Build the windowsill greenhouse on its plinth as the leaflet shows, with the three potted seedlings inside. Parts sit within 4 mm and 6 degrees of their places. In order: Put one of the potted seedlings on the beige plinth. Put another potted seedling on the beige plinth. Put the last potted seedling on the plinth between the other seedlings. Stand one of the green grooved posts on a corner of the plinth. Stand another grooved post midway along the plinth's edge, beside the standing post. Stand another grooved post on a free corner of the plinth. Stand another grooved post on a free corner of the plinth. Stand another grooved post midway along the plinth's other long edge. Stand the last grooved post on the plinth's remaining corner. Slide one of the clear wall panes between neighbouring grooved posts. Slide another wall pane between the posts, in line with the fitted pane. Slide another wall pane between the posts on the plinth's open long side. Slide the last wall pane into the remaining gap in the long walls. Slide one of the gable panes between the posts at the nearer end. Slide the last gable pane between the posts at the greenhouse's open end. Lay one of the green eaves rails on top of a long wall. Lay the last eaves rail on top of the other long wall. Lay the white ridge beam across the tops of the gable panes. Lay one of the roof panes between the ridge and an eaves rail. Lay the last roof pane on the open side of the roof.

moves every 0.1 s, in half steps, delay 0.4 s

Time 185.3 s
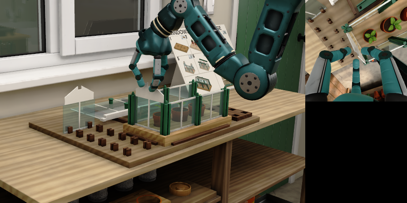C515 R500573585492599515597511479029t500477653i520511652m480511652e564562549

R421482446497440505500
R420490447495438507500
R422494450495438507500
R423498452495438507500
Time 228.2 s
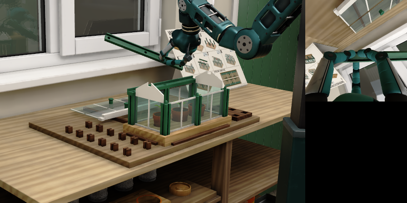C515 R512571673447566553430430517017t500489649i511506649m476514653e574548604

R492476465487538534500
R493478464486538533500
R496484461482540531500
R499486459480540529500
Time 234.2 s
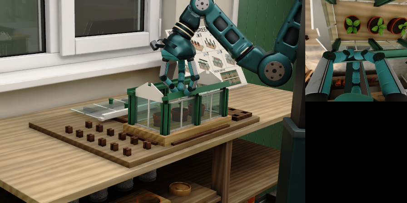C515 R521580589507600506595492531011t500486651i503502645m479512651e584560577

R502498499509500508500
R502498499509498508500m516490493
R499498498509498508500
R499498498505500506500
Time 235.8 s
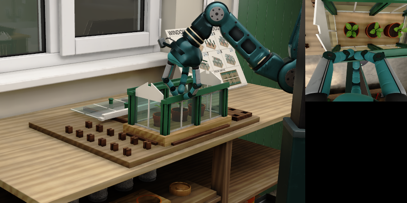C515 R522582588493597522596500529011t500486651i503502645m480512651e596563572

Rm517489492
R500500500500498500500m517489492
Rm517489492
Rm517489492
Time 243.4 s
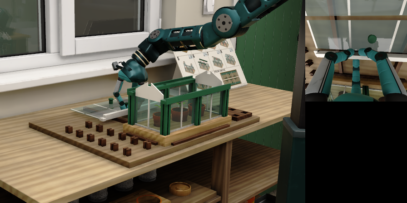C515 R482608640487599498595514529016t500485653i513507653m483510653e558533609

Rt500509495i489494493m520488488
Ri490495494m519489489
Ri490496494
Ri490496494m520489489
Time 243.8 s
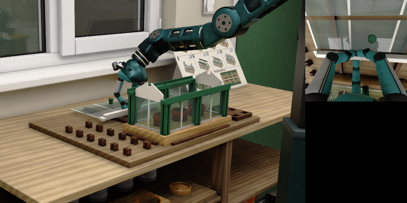C515 R482608640486599498595514529008t500491651i508505650m484509653e558533609

R500496500i490496495m520489489
R500482500i490497495m520489489
R503466497501500502500t500509495i490494493m519489489
R509446489503500500500
R518430477503500500500
R531422466506502501500
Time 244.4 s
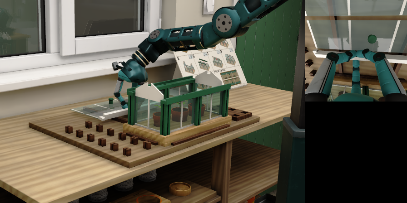C515 R482608640487599498595514529007t500492650i507504650m483510653e558534609

R541420458506502501500
R547424456506502501500
R549428456506502501500
R555432454504500502500
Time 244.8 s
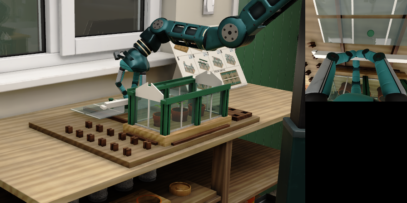C515 R484597638486599499595514529007t500492650i507504650m483510653e563541605

R557436453503500503500
R561444449501498502500
R563450445501498502500
R565464443498498501500
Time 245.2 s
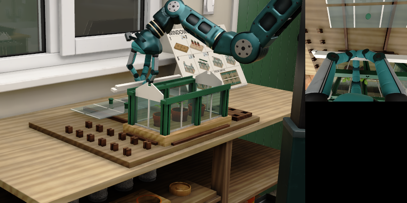C515 R495579627484599505595514528007t500492650i507504650m483510653e573551595

R559478446498498501500
R543498458498498501500
R526514475
R511514488
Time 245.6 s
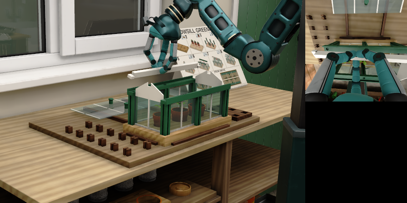C515 R507568618482598506595515529007t500492650i507504650m483510653e578555591

R503506497499498498500
R498502501
R498500501
hold
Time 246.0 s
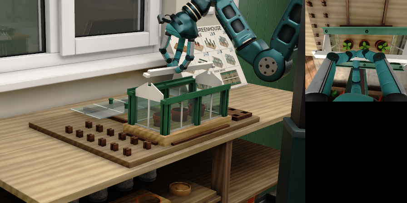C515 R517567608481598506594517529007t500492650i507504650m483510653e586559586

R500504500503500500500
R499508498504498502500
R499510498
R502508499
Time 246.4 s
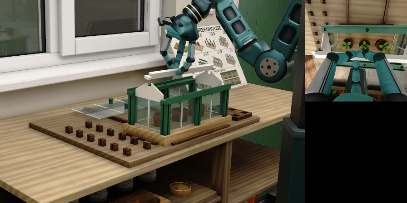C515 R518568608481598505594516530007t500492650i507504650m483510653e586560585

R503504497
R503502497499500498500
R500504500491500489500
R495508504482500479500
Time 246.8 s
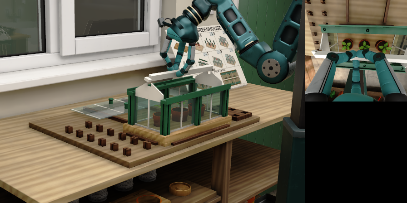C515 R518569608481598506594516531007t500492650i507504650m483510653e587560584

R492510506477500475500
R492510506478500477500
R497512505486500486500
R500514503495500494500
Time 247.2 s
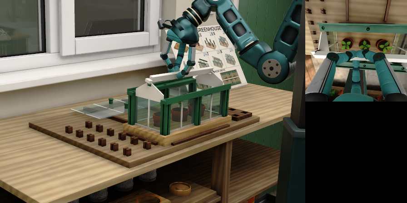C515 R518570607484599504594514531007t500493650i507504650m483510653e586560585

hold
hold
hold
R498496501
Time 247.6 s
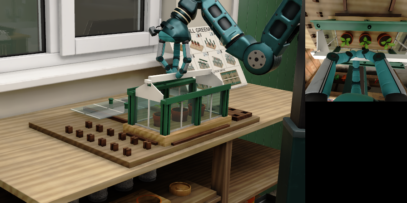C515 R517572608499599489595504529006t500493650i507504649m483510653e578555591

R500486500
R500486500
R500492500
hold
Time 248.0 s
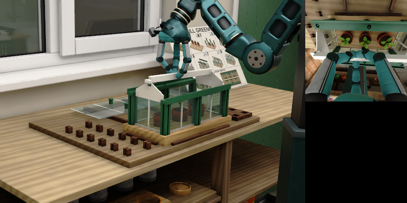C515 R517572608500599489596504529006t500493650i507504649m483510653e578555592

hold
R502498499508500506500
R502498499515500511500
R502498496517500514500
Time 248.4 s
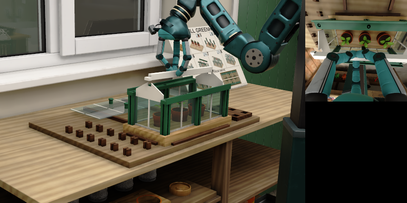C515 R517570609500599489596503529006t500493650i507504649m483510653e577555592

R503498495517502514500
R503498495517502514500
R502498496517500514500
R502502499
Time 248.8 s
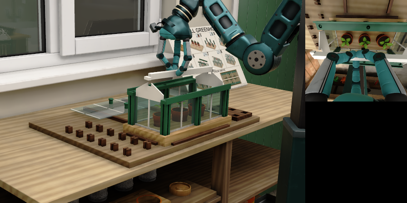C515 R517570609494600496595507530006t500493650i507504649m483510653e580557589

R502508499504500502500
R503508497
R503504497499500498500
R500504500489500491500
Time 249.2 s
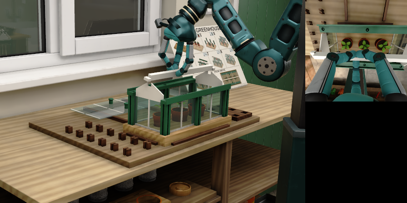C515 R517569608485599507595513530006t500493650i507504649m483510653e585559585

R495506504481500480500
R492508506477500475500
R492510506478500477500
R497510505486500486500
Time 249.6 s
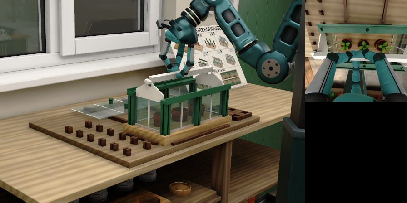C515 R518570608484598508594513530006t500493650i507504649m483510653e586560584

R498508504
hold
R502500499
hold
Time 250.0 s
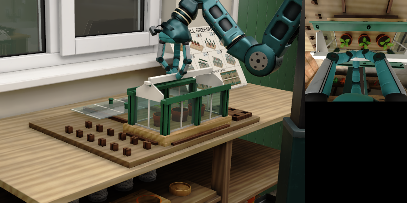C515 R517573608502600492596501529006t500493650i507504649m483510653e577555591

hold
hold
hold
Rt500506497i493496496m517490491
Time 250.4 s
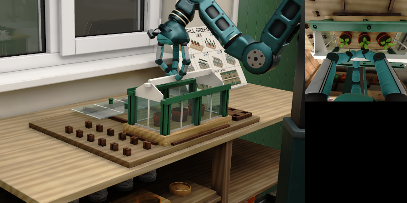C515 R517573608502600491596501529006t500493650i507504649m483510653e578555591

Rt500497500i501501500m509495496
Rt500486502i511506503m499500499
Rt500483503i514508504m496502500
Rt500484502i515508503m495503499
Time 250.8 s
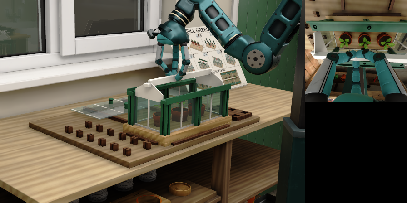C515 R517573608502600491596501529006t500493650i507504649m483510653e578555591

Rt500493501i509505502m496502500
Ri503502500
R500500500t500501500
Ri499499500
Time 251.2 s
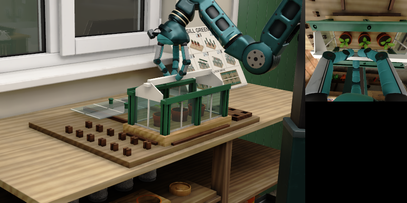C515 R517573608502600491596501529020t500482652i514508651m482510652e578555591

hold
R500492500
R500476500
R498462501
R495454507501502502500
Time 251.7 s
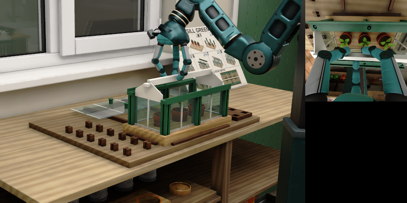C515 R517574608502600491596501529033t500475653i522513653m479512652e578555591

R482464525501504504500
R460484552502506509500
R446508569505508512500
R442526574507510515500
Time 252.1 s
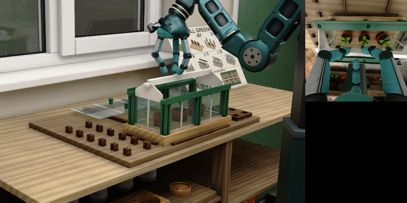C515 R516568609502600491596501529033t500475653i521512653m479512652e575554592

R444540573507512518500
R445546572507512518500
R447552570507512518500
R447556568508512519500
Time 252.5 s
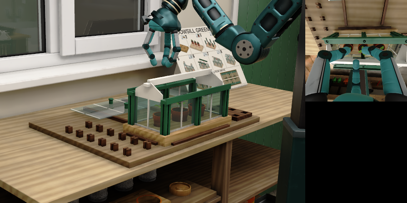C515 R507566620495600493597507524033t500475653i521512653m479512652e571549597

R449560566508512519500
R450564565508512519500
R455568558507510518500
R461574550507508515500
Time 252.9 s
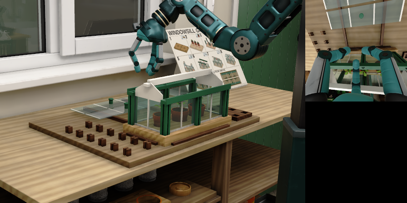C515 R493578637480598499597519515033t500475653i521512653m479512652e570547602

R471570537506508510500
R484558518505506509500
R494538508
R498518501
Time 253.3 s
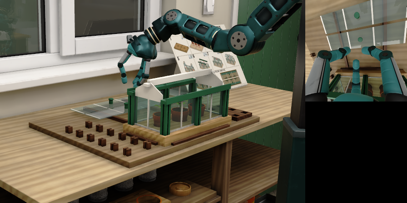C515 R484590649470595505595529510033t500475653i521512653m479512652e569545605

R500502500
hold
hold
R502518499500502500500
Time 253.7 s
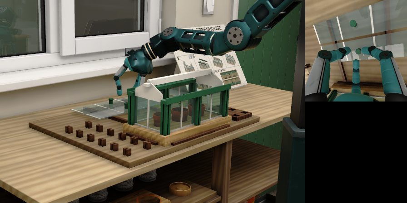C515 R481601653466594508594533507033t500475653i521512653m479512652e567542608

R502536499
R500538500
R500528500
R500514500
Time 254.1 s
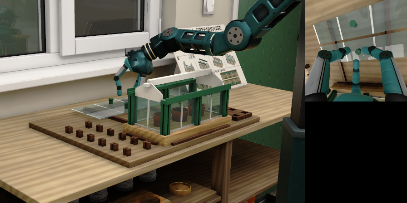C515 R481601653466594508594534507033t500475653i521512653m479512652e567542608

Rm500500501
hold
hold
Rt500505500i495497500m503498501
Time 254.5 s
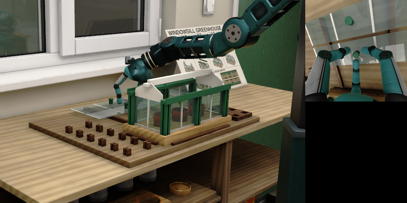C515 R481608653466594508594534507032t500475653i521512653m480512651e565540609

hold
Rt500505500i495497500m503498501
Rt500505500i495497500m504498501
Rt500505500i495497500m504498500
Rt500505500i495497500m504498500
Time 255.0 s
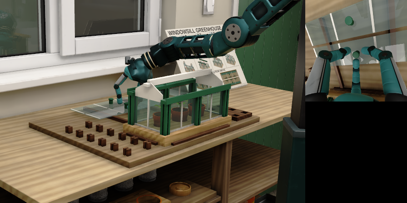C515 R481608653466594508594534507027t500478653i519511653m482511652e565540609

R500502500t500501500i495497500m504497500
Ri499500499m504498500
Rt500505498i494496497m504498498
Rt500512494i486492491m510494493
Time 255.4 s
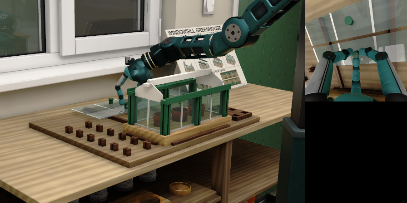C515 R481608653466594509594533507016t500483653i514508653m487508652e565540609

Rt500517492i480488488m516491489
Rt500513494i484491490m512493492
Ri485491491
hold
hold
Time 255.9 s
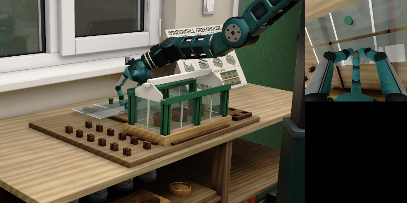C515 R481608653466594508594533507011t500485652i512507653m489506652e565540609

R500480500499500498500
R503460497497500497500
R511440488494500492500
R523426478490500488500t500513494i485490491m513492493
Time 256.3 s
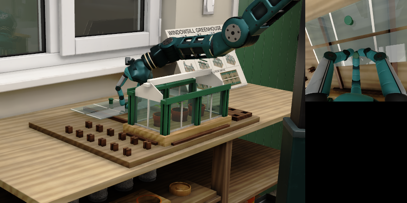C515 R481608653466594508594534507011t500485652i512507653m489506651e565540609

R536418468487500485500t500515493i483489489m515491491
R543420461485500482500t500516492i481488488m516490490
R547426456482498479500t500517491i480487486m517489488
R547430453481498477500i480487487
